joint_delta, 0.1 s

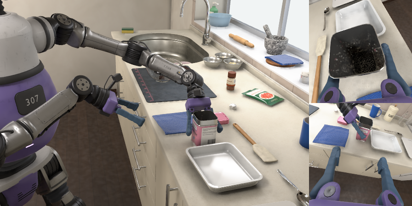R joints 57 6 -76 102 -164 60 49, 491 162 989, 62 61 -49, 70 -71 0, 100. L joints 54 50 -58 70 -76 43 -48, 667 324 906, 56 -56 -61, -71 -71 0, 100. Torso joints 257. Camera 1086 -673 1501, -49 77 -42, 84 54 1

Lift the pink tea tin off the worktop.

L500500500500500500500460
